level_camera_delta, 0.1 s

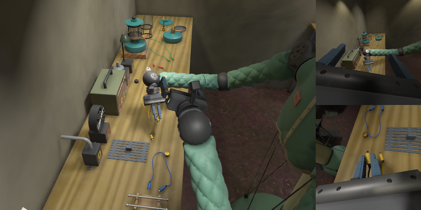R 0 928 986, 17 63 -75, -97 0 -22, 12. L 73 504 685, -11 7 99, 93 36 7, 110. Base. Camera 1037, 0 65 76, 100 0 0

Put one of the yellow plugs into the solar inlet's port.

R487472465499517500488 L500500499500500500500
